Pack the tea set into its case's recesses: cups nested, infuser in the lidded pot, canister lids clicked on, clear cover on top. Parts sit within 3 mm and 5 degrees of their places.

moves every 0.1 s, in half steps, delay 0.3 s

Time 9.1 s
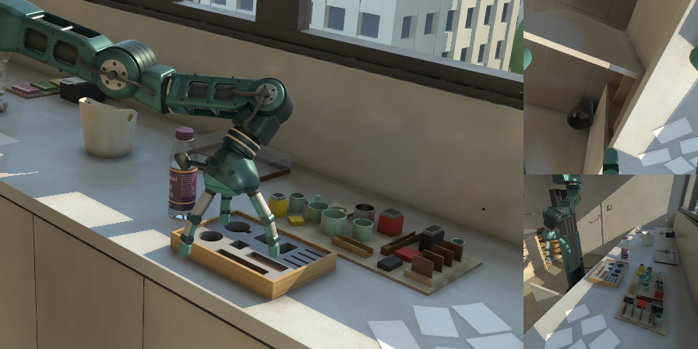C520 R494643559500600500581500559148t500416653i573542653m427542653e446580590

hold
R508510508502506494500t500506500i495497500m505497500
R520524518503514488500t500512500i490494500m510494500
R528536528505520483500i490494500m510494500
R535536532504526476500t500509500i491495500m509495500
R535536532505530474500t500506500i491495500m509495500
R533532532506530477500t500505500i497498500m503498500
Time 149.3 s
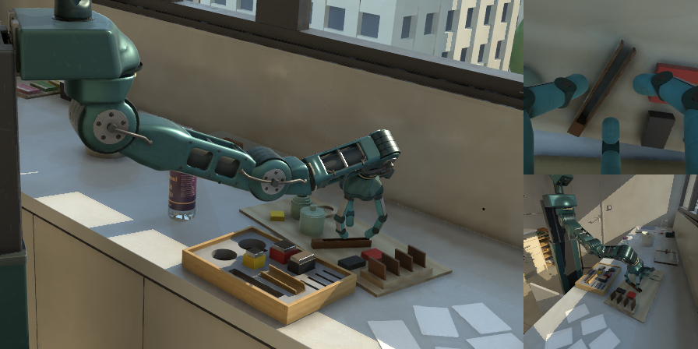C520 R565686666498600509521509403047t500468652i527516652m473516652e510636618

R500504500t500499501i502501501m498501501
Ri502501501
hold
Rt500502501i499499501m501499501
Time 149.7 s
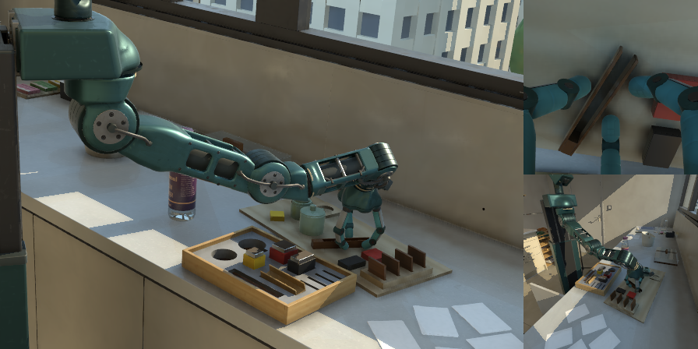C520 R565690666498600509521509403040t500471652i523513651m476514651e509637618

Rt500508500i493496500m507496500
Rt500512500i490494500m510494500
Rt500513500i489494500m510494500
Rt500502499i498499499m501499499
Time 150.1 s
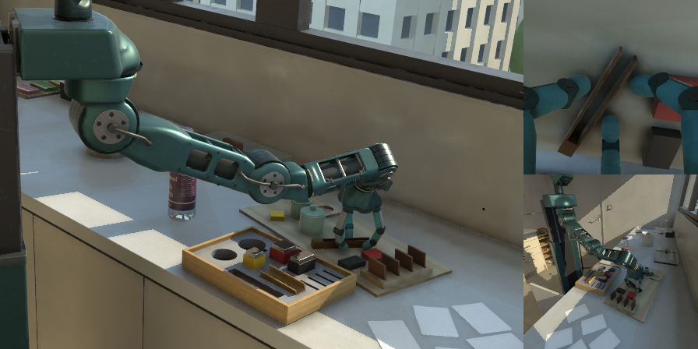C520 R565690666498600509521509403042t500471653i525514653m475515652e509636618

Rt500504497i495497496m504498497
Rt500507495i491495494m508495495
Rt500510495i489494494m510494494
Rt500510496i491495496m509495496
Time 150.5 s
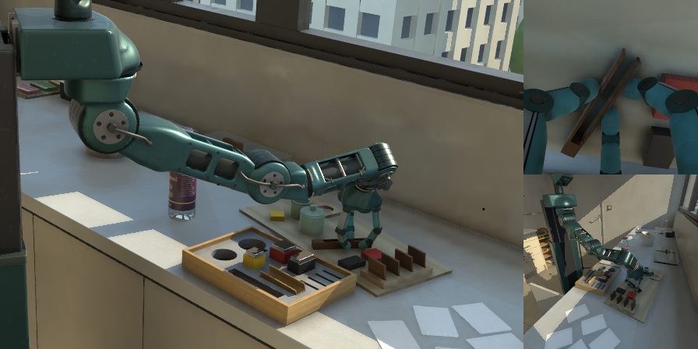C520 R565690666498600509521509403026t500478653i518510653m482511652e509636618

Rt500511496i494496498m506496498
Rt500511496i497498499m503498499
Ri497497499m503497499
Ri497497498m503497498
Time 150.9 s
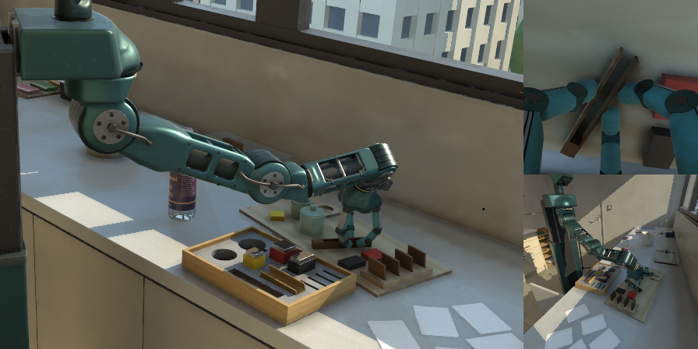C520 R565690666498600509521509403018t500478652i512507649m487508649e509636618

R500498500i497497498m502497498
R500490500t500512495i498496498m502496498e500490500
R500474500i498496499m502496499e500474500
R500458500i498496499m502496499e500460500
R500448500i498495499m502495499e500454500
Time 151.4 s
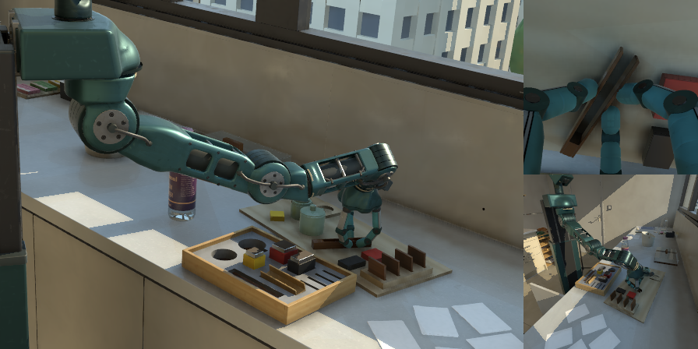C520 R565690666498600509521509403018t500478653i513507650m487508650e509636618

R499448498i498495498m502495498e500454500
R500450500i499495498m501495498e500454500
R500454500i499495498m501495498e500456500
R500456500i499495499m501495499e500456500
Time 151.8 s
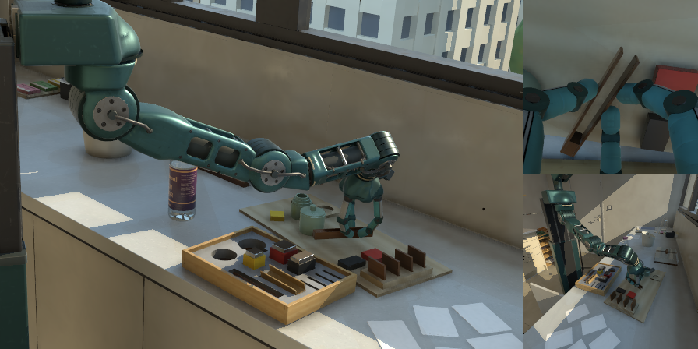C520 R566681666499600509521509403019t500478653i513507650m487508650e510627618

R500466500i499495499m501494499e500456500
R500484500i500495499m500494499e500470500
Ri500494499m500494499
Ri500494499m500494499
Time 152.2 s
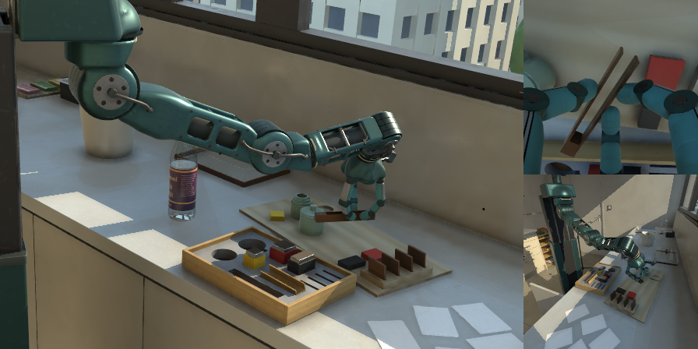C520 R566671666499600509521509403019t500478653i513507650m487508650e510617618

R500498500t500512494i500494499m500494499
Ri501494499m500494499
Ri501494499m500494499
R489500486500506500500i501494499m500494499
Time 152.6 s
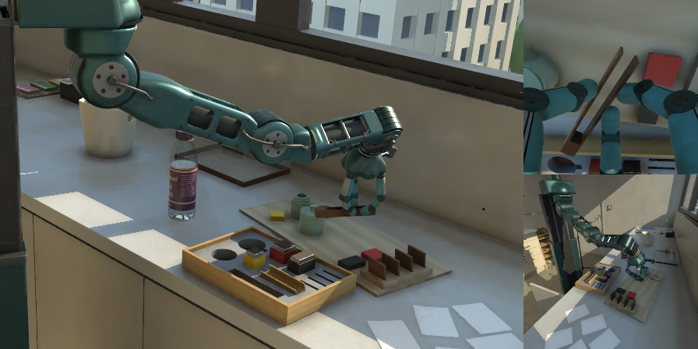C520 R565670666498600509521509403019t500478653i513507650m487508650e510616618

R473500467500512500500i501494499m500494499
R458502449498520501500i501494499m500494499
R448500436498524501500t500512495i501494499m500493499
R438500427500528500500i501494499m500493499
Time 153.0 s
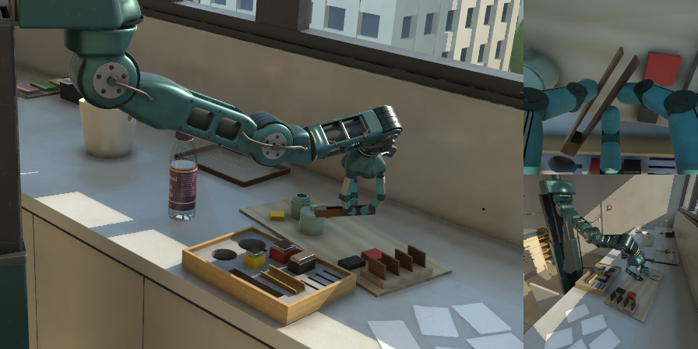C520 R564670664499600509518509402019t500478652i513508650m486508650e506624616

R433500421500532500500i501494499m500493499
R430500415498534501500i501494499m500493498
R430500415497534500500i501494499m500493498
R430502415497536500500i501494499m500493498
